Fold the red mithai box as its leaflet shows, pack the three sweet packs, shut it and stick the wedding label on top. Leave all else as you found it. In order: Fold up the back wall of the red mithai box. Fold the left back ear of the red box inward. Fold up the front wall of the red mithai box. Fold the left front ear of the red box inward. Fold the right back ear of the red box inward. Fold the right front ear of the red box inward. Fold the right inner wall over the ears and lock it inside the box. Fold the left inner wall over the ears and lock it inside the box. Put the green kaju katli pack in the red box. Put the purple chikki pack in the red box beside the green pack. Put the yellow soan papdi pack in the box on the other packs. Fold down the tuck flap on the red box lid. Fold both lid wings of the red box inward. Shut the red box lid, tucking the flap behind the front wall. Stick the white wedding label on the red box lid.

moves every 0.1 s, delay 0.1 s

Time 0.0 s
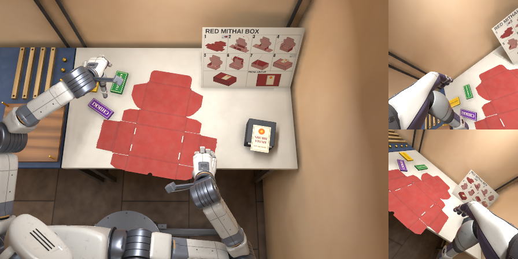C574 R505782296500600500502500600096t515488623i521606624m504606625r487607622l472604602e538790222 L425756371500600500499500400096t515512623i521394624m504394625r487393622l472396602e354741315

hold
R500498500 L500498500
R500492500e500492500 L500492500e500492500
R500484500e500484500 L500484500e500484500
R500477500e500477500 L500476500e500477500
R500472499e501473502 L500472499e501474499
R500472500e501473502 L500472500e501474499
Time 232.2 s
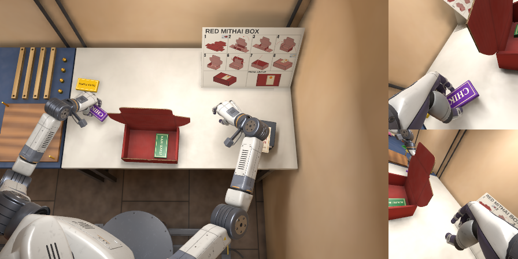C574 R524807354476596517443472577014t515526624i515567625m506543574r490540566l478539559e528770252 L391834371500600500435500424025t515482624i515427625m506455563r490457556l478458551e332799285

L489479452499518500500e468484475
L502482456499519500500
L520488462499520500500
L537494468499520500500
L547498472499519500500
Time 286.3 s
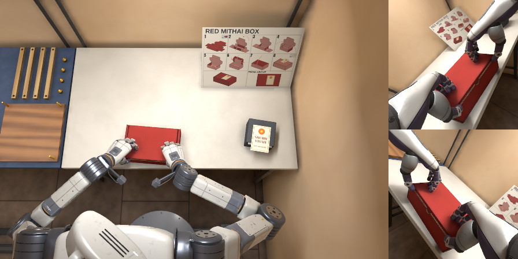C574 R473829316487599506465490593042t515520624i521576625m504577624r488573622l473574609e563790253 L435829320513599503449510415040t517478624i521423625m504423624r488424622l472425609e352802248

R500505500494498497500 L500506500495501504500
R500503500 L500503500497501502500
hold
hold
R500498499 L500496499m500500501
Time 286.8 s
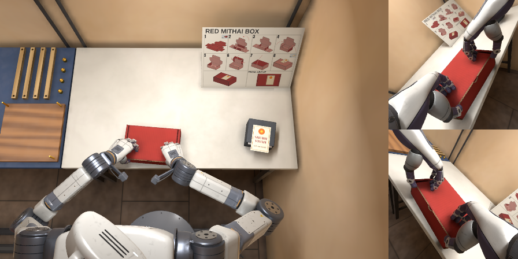C574 R473830316490600501463495593042t515519624i521576625m504576624r488573622l473574609e562790255 L435830320510600499447504415040t517478624i521423625m504423624r488424622l472425609e353802251

R501493499 L500490499i500501500m500501501r500501500l500501500
R502486499500501500500 L500483502500503500500t500501500r500499500l500499500
R505481499502502501500t500498500r500504500l500504500 L499482505500507500500t498502501i500503500m500503501r500502500
R512483500507504501500m500501501l500505500 L499486511500513501500t499496500m500501500
R519487501511506501500t500498501 L499491515499518501500t499499500i500505500m500504500r500504500l500501500
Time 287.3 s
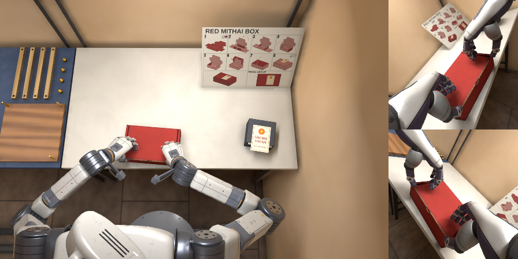C574 R475824316490599504466492594043t515518624i521576625m504575625r488576622l473578610e564788254 L434824321509600498440504420038t515479624i521426625m504425626r488426622l472425609e351799256

R524490501514507501500 L499494517499520501500t500492498i500505499m500503499
R525492501515507501500 L500495517500521500500t501484496i500509498m500506499r500504500l500504500
R526492501515508501500i500500501 L500495517500521500500t500499500i500502500m500501500
R525493501515508501500 L500495517500521500500t500491498i500506499m500503499r500504500l500504500
R525492501516508502500 L501495517499520501500t499506502i500500501m500503500l500503500
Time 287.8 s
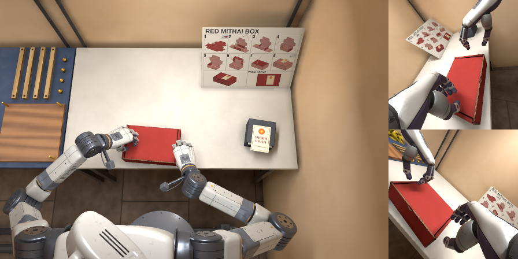C574 R487819317490595529478469593045t515517625i521577626m504576625r487577622l473579609e571784241 L434821329506600494416502445023t516469623i520433625m504430625r488431622l472429609e349792269

R525493501516508501500e511490472 L502496516499520501500t500495500i500503500m500502500r500504500l500504500
R526493501515508501500 L503495516500521501500t499504502i501501501m500502501
R526493502515508501500 L503495515500521500500t500500501i501503500m500503500r500505500l500504500
R525494502515508501500 L503495515500520500500i500503500m500504500
R523494502515508501500 L503496513499519501500t500498500i500503500m500504500r500503500l500504500
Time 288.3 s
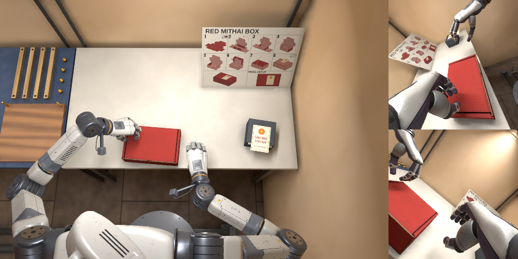C574 R498816319493586551489448585045t515517625i521576626m504576625r488577622l473579609e575780230 L435819336503600492404501473019t515469624i521436625m504434625r488436622l472434609e352788279

R519495501512506501500 L503496512500517501500t500498500m500504500
R514496501509504501500 L503497508500514501500t500496499m500501500
R508498501 L502498505500508500500t501486496i499507498m500503499
R503499500502501500500 Lt500497499i500502499m500501500
Lt501490497i500506498m500503499
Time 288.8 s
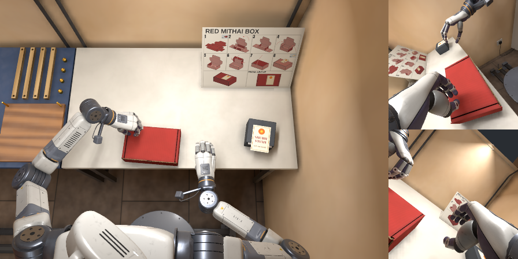C574 R506814320496577564496436577045t515517625i521576626m504576625r487577622l473579609e576779222 L437817340501600492400500496003t516459622i521443624m504439624r488438622l472437609e358784288

R500500500 Lt500504502i500498501m500499501
Lt500496499i500502500m500501500
Rt499499500i500502500 Lt501490496i500505498m500503499
Rt499493501i499509501m500491497r500495498l500499500 Lt501488495i500507498m500505499
Rt500483501i497519501m501477480r501478487l502484497 Lm500504499
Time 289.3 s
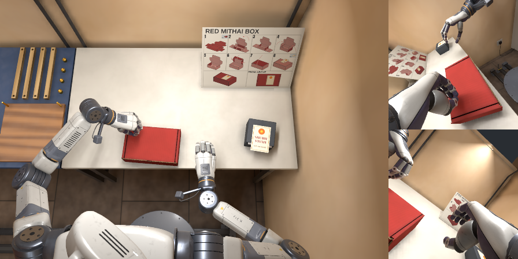C574 R506814320497577564496436576047t515515625i520579626m504574625r488576621l473579609e576779222 L437817340501600492400500495000t516454620i521445623m504442624r488438622l472437609e358784288

Rt500476499i495524498m502470461r502466467l506465482
Rt501478497i496519496m502478457r502471453l506462460 Li499505498
Ri497511497m501491474r501485463l502479458
Rm500497490r501497481l500495472
Ri500501500m500500495l500502489 Lt501495498
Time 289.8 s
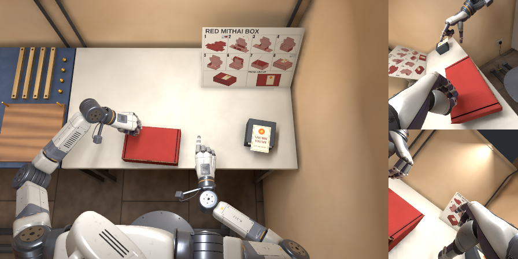C574 R506814320497577564496436576071t515489623i515606624m506544579r490539572l478539568e576779222 L436817340501600492400500495000t515454620i521445624m504444623r488438622l472437609e358784288

Rt500499500r500501495l501500495 Li500504499
Rt499502501i500499501 Lt500514504i501494502m500495502
R505501499501501500500t500517502i500488502m500500499
R513502496503503500500i500489502r500500499
R524505492505505499500i500488500
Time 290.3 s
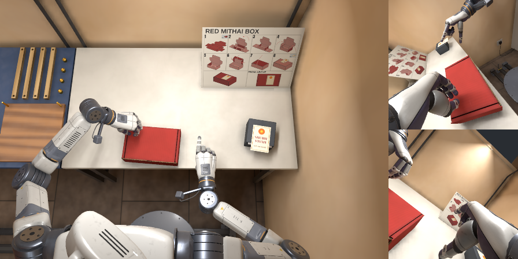C574 R508814319498576565497434576053t515501625i515594627m506544575r490540566l479539560e576778221 L436817340501600492400500495012t515466624i521439626m504439625r488438622l472437609e358784288

R534508488507506499500t500508499e511480486
R541509486508507499500t500510499 Li499500500
R544509485508508499500t500512499i500493499
R545509486509509499500t500512500i500487500
R545509486509509499500t500510500i500487500
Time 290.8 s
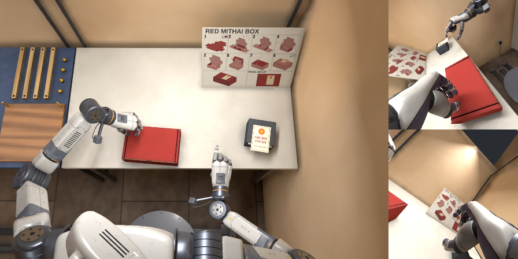C574 R525817313506568573504427568035t515514624i515586625m506544575r490540566l479539560e581769215 L437817340501600492400500495013t515467624i521439626m504439625r488438622l472437609e358784288

R545509486509508499500t500509500i500488500
R545510486509508499500t500508500i500488500
R545510486509509498500t500501500i500495500m500500499l500500499e503492498
R545510486509509498500t501516496i502482495m500500497r500500497l500500498e502494496
R544509488508508499500t500502499i500495499m500500499r500500499l500500499e500497496
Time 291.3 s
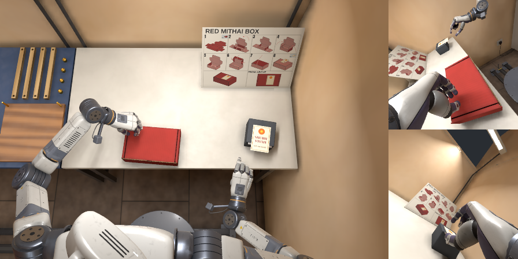C574 R547821307518556581511417555016t515525624i515569625m506544574r490540566l479539559e583763212 L436817340501600492400500495013t515467624i521439626m504439625r488438622l472437609e358784288

R542511491508508499500t501517495i502483495m500500499r500500498l500500499e497504495
R535513503506507499500t499494502i499507502m500500502r500500501l500500501
R525516518504504499500t501508498i501493498m500500499r500501500l501500500
R516516527t499491503i498510503m500500501r500500502l501500501
R510514526m500500501r500500501
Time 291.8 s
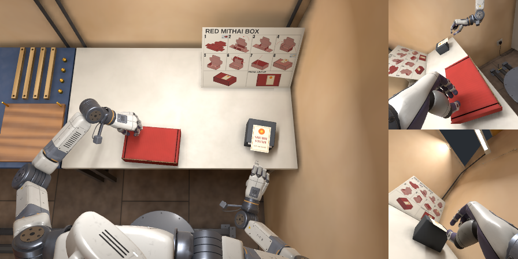C574 R564827308526547584514412545000t516535622i517558623m506544573r490540565l479539559e582765211 L437817340501600492400500495013t515467624i521439626m504439625r488438622l472437609e358784288

R506509517l500500501
R502504508
hold
hold
hold
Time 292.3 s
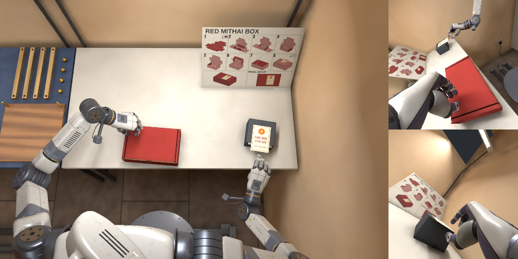C574 R566830314527547584514412545012t515528624i515566625m506544574r490540566l479539560e579771213 L436817340501600492400500495013t515467624i521439626m504439625r488438622l472437609e358784288

hold
R501500500
R502501504
R503502510
R505502517
R507503521
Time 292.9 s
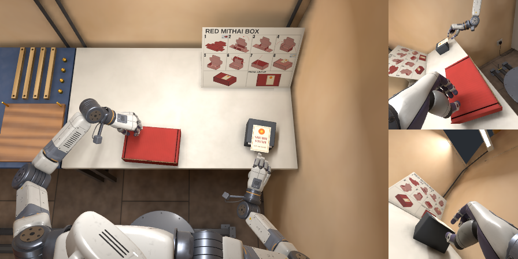C574 R567830316527547584514412545012t515528624i515566625m506544574r490540566l479539560e579772214 L436817340501600492400500495013t515467624i521439626m504439625r488438622l472437609e358784288

R507503521
R506503518
R504501513
R503500509
R501500505
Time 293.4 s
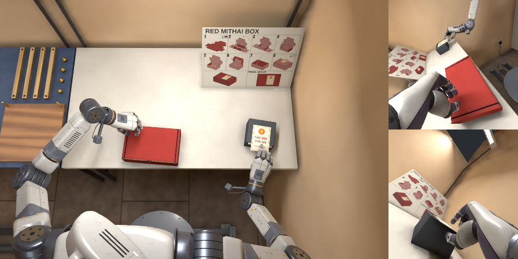C574 R570831325526547584514412545012t515528624i515566625m506544574r490540566l479539560e578776217 L436817340501600492400500495013t515467624i521439626m504439625r488438622l472437609e358784288

hold
hold
Rt500506500i500496500
hold
Ri500496500
Rt500505500i500496500
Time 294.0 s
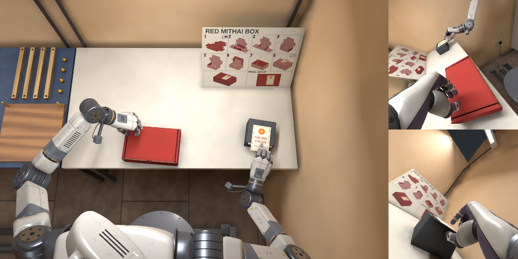C574 R570832326527547584514412545007t515532624i515563625m506544574r490540566l479539560e577776218 L436817340501600492400500495013t515467624i521439626m504439625r488438622l472437609e358784288

Rt500504500i500496500
Rt500504500i500496500
Rt500505500i501495500
Ri501495500
Rt500505500i501495500
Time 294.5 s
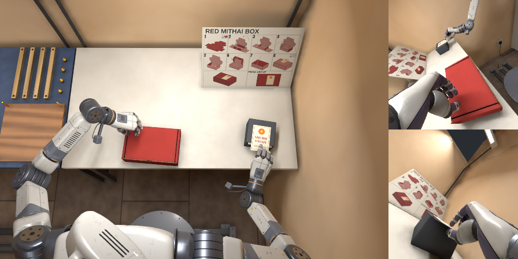C574 R570832326527547584514412545000t515539625i516557626m506544574r490540566l479539560e577776218 L436817340501600492400500495013t515467624i521439626m504439625r488438622l472437609e358784288

Rt500501499i500498499
Rt501506497i501493497m500500499r500500499l500500499
Rt501511496i502488495m500500497r500500497l500500497
Rt501513495i502486494l501500497
Ri502486495m500500497r500500497
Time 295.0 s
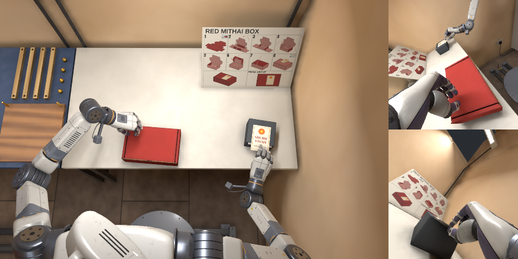C574 R570831326527547584514412545000t515542623i516555625m506544573r490540565l479539559e577776218 L436817340501600492400500495013t515467624i521439626m504439625r488438622l472437609e358784288

Rt501511496m500500497r500500497l501501498
Rm500500497l501500498
Rm500500497r500500497l500500498
Rm500500497r500500497l500500498
Rm500500497l500500498
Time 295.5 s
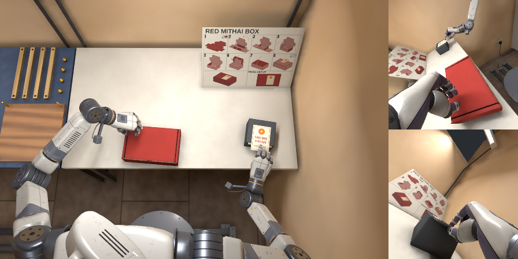C574 R570831326527547584514412544000t515542623i516554625m506544568r490540560l479540555e577776218 L436817340501600492400500495013t515467624i521439626m504439625r488438622l472437609e358784288

hold
Rm500500497r500501498l500501498
hold
hold
R500496499m500501498r500501499l500501499
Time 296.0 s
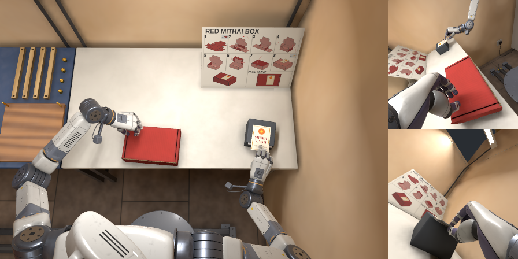C574 R570831326527547584514412544000t515543623i516554625m506544564r490540557l478541552e577776218 L436817340501600492400500495013t515467624i521439626m504439625r488438622l472437609e358784288

R500490499
R499482498
R499475496r499502499
R498467494
R498462494
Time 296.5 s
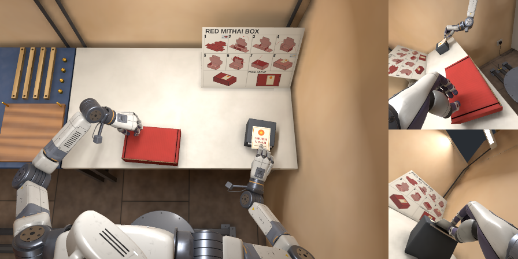C574 R570826325527547584514412545000t515543623i516553625m506545563r490542556l478542551e580771217 L437817340501600492400500495013t515467624i521439626m504439625r488438622l472437609e358784288

R495461494
R489464494
R474475495502500500500
R459487496503500499500
R447497497503499499500e483537493
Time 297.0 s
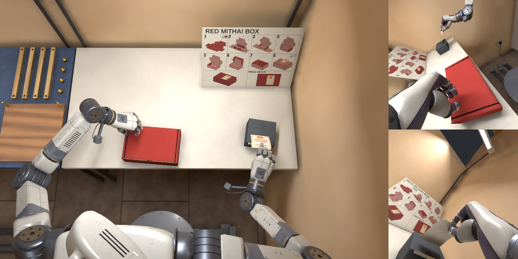C574 R565809322527547584514412545000t515543623i516553625m506545563r490543556l478542551e586758217 L437817340501600492400500495013t515467624i521439626m504439625r488438622l472437609e358784288

R443501498503499499500e478542494
R441502498504498500500
R441503498504498500500
R441503497503498499500
R441503498503498499500
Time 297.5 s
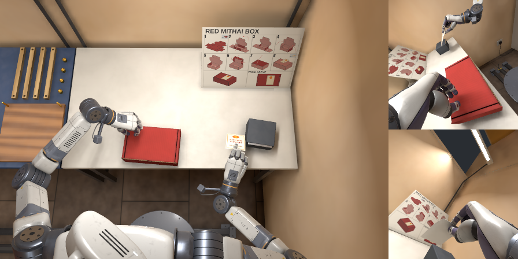C574 R538808321526542587512409540000t515543623i516553625m506545563r490543556l478542551e575778214 L437817340501600492400500495013t515467624i521439626m504439625r488438622l472437609e358784288

R441502498503498499500
R442502498503498499500
R442502497503498499500
R442503498503498499500e460531508
R441503498503498500500e459529509
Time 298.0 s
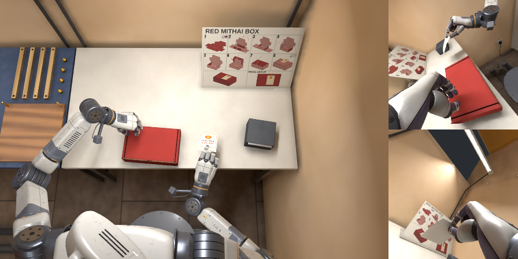C574 R510809320525537590510407535000t515543623i516553625m506545563r490543556l478542551e557796214 L436817340501600492400500495013t515467624i521439626m504439625r488438622l472437609e358784288

R441503498503499500500e457526510
R441502498503499499500
R441503497503498499500
R442502498503498499500
R444503498504498499500
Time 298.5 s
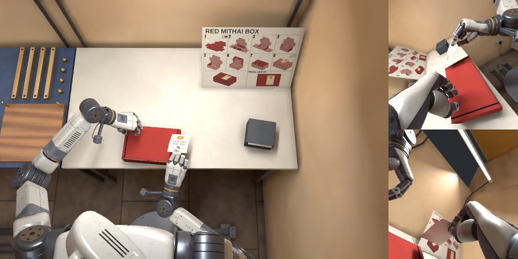C574 R481810320524532592508405531000t515543623i516553625m506545563r490543556l478542551e535809219 L436817340501600492400500495013t515467624i521439626m504439625r488438622l472437609e358784288

R450506500505499499500
R459511502507499499500
R476515505509499498500
R490516506510499498500
R499511505507499498500
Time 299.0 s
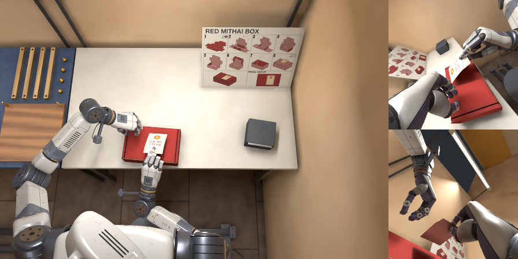C574 R459814321523520595505402519000t515543623i516553625m506545563r490543556l478542551e517814228 L436817340501600492400500495013t515467624i521439626m504439625r488438622l472437609e358784288

R501505502
hold
hold
hold
R500502502500500502500
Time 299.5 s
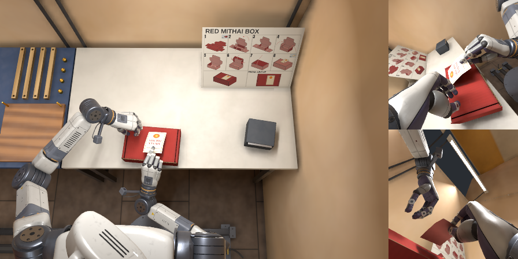C574 R459816321523515596503401515000t515543623i516553625m506545563r490543556l478542551e517814229 L436817340501600492400500495013t515467624i521439626m504439625r488438622l472437609e358784288

R501504504500500504500
R501507506500500505500
R501508506500500506500
R501509505
R501509503 L502500500
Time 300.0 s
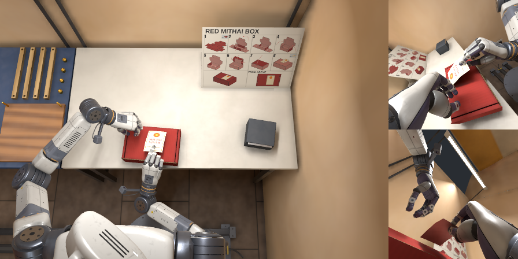C574 R459818323522516596509402515000t515543623i516553625m506545563r490543556l478542551e515814231 L436817340501600492400500495013t515467624i521439626m504439625r488438622l472437609e358784288

R500509500499500501500 L512501499
R500509498497500501500t502509497i503487494 L525504498
R500508497495500501500 L539508497
R500508497494500500500 L546513496
R500507497492499501500 L542519496
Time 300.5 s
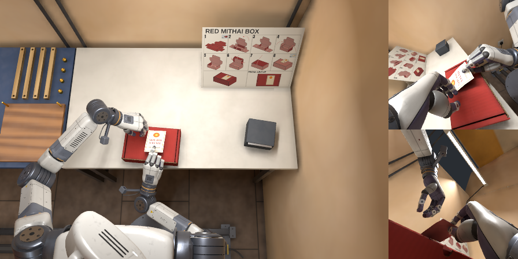C574 R459823323521520596512402518000t516543623i518553625m506545562r490543556l478542551e514814230 L444819340501600491400500495013t515467624i521439626m504439625r488438622l472437609e363786290

R500507497491499501500 L531523497
R500505497492499501500 L516521499
R499504498494500500500 L506516499
R499502499496500500500 L501511500
R500501500 L500508500
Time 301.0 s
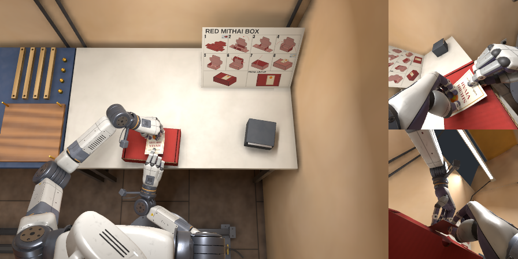C574 R459826322520532592513406530000t516543623i519553625m506545562r490543556l478542551e515814226 L458828338500600492400500495013t515467624i521439626m504439625r488438622l472437609e373790290

hold
hold
Li501499500
hold
Lm499497501
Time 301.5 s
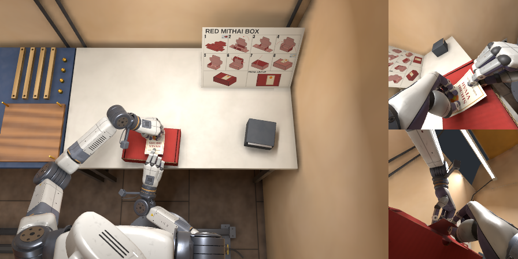C574 R459826322520533592513406531000t516543624i519553625m506545562r490543556l478542551e515814226 L458829338501600492400501495012t515467624i521440625m504441624r488438622l472437609e373790290

Rt501505498i500493497
R500499500t499500500i500499500 L499504499m499497502
R500498500499500500500t500498500i500502500 Lm500497502
R501498500t500496500i500504500
R501498500498500500500t500488500i499511500m500499503r500499502l500499501 Lm500496502
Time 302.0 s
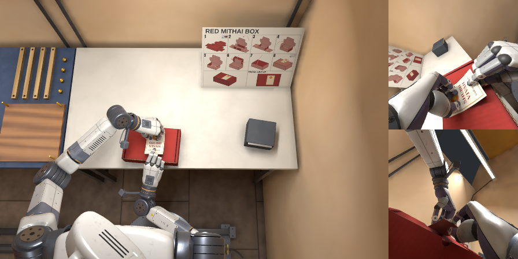C574 R459826322520534592513406532000t516541624i519554625m506545562r490543556l478542551e515814226 L458829339501600492400501495012t515467624i521440625m504441624r488438622l472437609e373790290

R501497500t499485500i498511500m500498507r501497503l501497503
R500497500t498486500i497508500m500499509r500498506l501498505 Li500499501m500495503
R500497500499500500500t499490500r500499504l500499503
R500498495498499500500t499494500m500500505l500500502
R499498487496499501500t499497500m500500502r500500502l500500502
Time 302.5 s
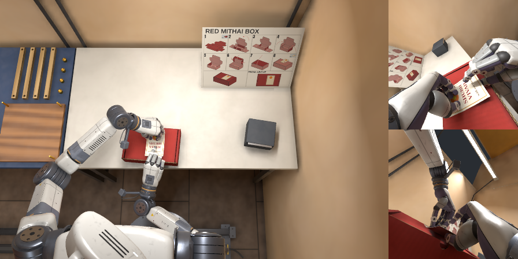C574 R460825322520535591513407533015t515524624i516566625m506543571r490540561l478539555e516814225 L458829339501600492400501495013t515467624i521439626m504440624r488438622l472437609e373790290

R498499479496499501500t498500500m500500502 Li499500499m500494503
R497499475496500500500t498501500r500500502
R498496480494497499500i500497501r500500503l501500503 Lm500493504
R498490491489492499500t499502500r500500503 Lm499493504
R500489505485487499500i500496500 Li501500500
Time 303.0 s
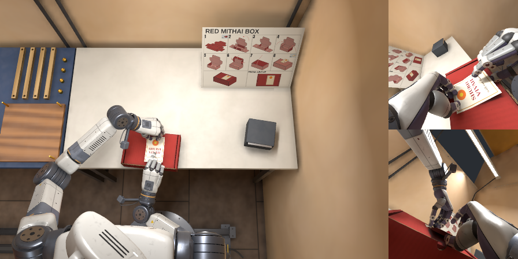C574 R459824314519541589513409540017t515523625i515566625m507543574r490540564l478539558e518813219 L458829338501600492400501495012t515467624i520439625m504440625r488438622l472437609e373790290

R502492518484486499500i500493500
R503499527484487499500 Lm499493503
R503504532484488500500i500494500
R504509531486490500500i501493500
R503512525491493500500i501493500
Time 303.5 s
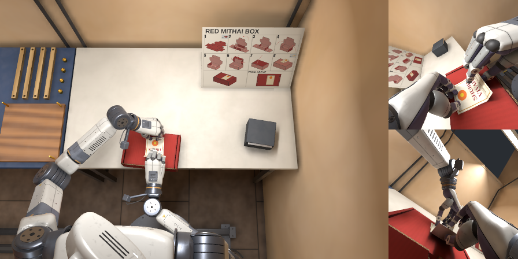C574 R459823323500565576500424565013t514522625i516557626m507543574r490540566l479539560e527812221 L458829338501600492400501495013t515467624i521439625m504440625r488438622l472437609e373790290

R502515517495497500500t500508499i501495498 Lm500493503
R502517511t500515498i501491497m500500498r500500498l500500498
R502517505t501516497i502491496m500500497r500500497
R501515500t501516497i501492497m500500497r500500497l501500497 Lm501496502
R500512495t501513497i501495498m500500497r500500497l501501497
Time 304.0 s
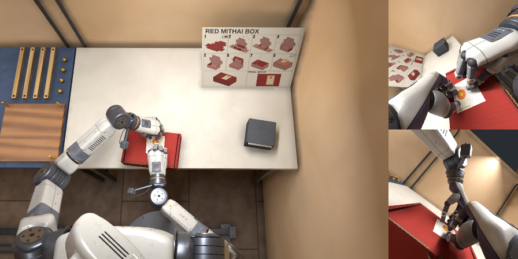C574 R459827326496570571497429570000t515531623i518543623m507543572r490540564l479539558e528812223 L458828339501600494400501494014t515467624i521439625m503437626r488438622l472437609e373790290

R500510488t501512497i501494497m500500497r500500497 Lm502497501
R500504483t502510498i502491496m500500497r500500497l500500498 Lm502497502
R499497479t502504499i502492497m500500497r500500497l500500498 Lm502497502
R498490481t501495501i500498499m500500497l500500498
R498486484t501493501i499498499r500501498l500501498 Lm500496503
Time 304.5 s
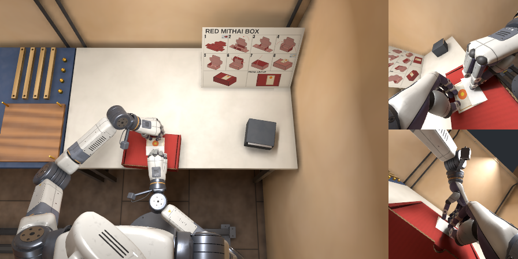C574 R459828321497569572497428569000t514542621i519550625m507543568r490540560l479540555e528811219 L458829338501600492400501495013t516468624i521439625m505439625r488438622l472437609e373790290

R499487491500500500500t501501500i500492497m500501499r500502499l500501500 Lt499500500
Rt502510497i502489495l500501499 Lm499495503
Rt501499502i499504501m500500509r500499508l500499507
R500501500t501500501
Rt501500501i496504501 Lm499495503
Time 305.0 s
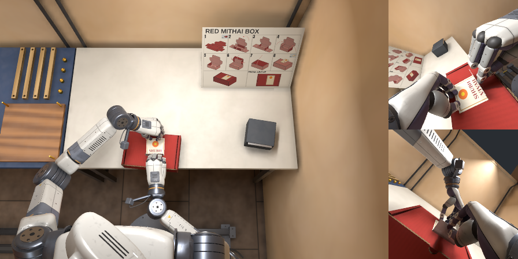C574 R459823317497569572497428569000t514538623i521547624m507544567r490541560l478540554e529810215 L458829338501600492400501495013t515467624i521439625m505440625r488438622l472437609e373790290

Rt501503501
R500501498t500503501i499499500 Lm499495503
R499501495t500504500i500499500 Lm498495503
R499502491
R499501489t501508498i501492498m500500499r500500499l501500499
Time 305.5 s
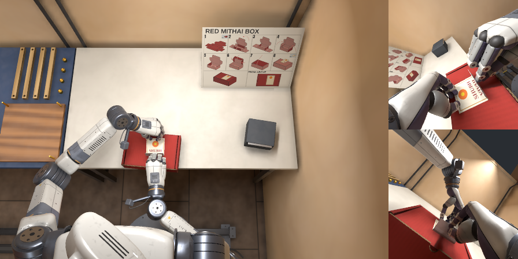C574 R459823316497569572497428569000t514539625i516552626m507544574r490540566l478539560e529810214 L458829338501600492400501496013t515467624i521439625m504440625r488438622l472437609e373790290

R499501487t502513496i503487495m500500497r500500497l501500497
R498499486t501505498i501495498
R498497485m500500497r500500497l500500497
R498494486t500503499m500500497r500500497l500500498
R499494488m500500497l500500498
